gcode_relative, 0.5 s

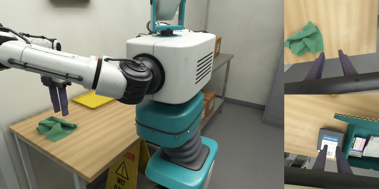R 334 -378 199, 0 0 -100, 0 -100 0, 26. L 449 180 157, 0 0 -100, -100 5 0, 44. Base. Camera -230 632 536, 49 -78 -38, -85 -53 -1

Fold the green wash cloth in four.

T1 G91 G1 X16.1 Y97.9 Z-7.5 A-0.2 B-0.2 C9.4 S30.0
T2 G91 G1 X2.5 Y10.7 Z-2.3
